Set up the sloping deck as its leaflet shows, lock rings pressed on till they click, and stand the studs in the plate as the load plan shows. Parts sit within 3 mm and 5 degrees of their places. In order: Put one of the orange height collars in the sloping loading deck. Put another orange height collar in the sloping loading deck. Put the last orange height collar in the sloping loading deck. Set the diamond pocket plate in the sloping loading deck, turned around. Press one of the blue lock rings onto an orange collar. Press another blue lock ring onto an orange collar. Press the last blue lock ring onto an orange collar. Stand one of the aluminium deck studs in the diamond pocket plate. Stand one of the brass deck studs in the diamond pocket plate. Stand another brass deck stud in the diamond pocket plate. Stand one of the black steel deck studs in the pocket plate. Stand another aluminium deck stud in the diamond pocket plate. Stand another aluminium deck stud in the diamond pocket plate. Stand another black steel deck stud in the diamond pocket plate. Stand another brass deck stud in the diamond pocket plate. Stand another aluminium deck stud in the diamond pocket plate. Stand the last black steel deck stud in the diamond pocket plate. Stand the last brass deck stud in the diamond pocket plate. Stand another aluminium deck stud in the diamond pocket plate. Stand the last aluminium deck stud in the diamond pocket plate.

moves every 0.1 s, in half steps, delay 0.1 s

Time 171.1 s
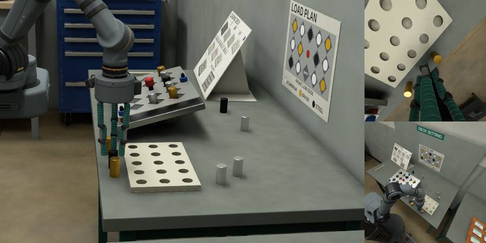C519 R460648623499600500504500400037e420536637

hold
R500500500
R500500500500500500477
hold
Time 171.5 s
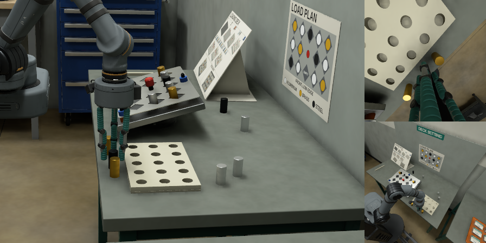C519 R460650623500600500504500400037e421537636

hold
hold
hold
hold
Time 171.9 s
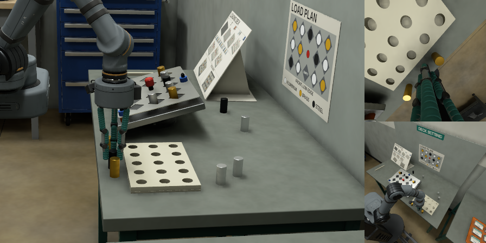C519 R460651623499600500504500400025e421537636

hold
hold
hold
hold
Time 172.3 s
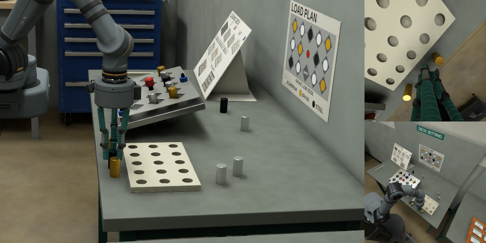C519 R460651623499600500504500400025e421537636

hold
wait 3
R502466509
R506434522500500497500
R512428554500500494500
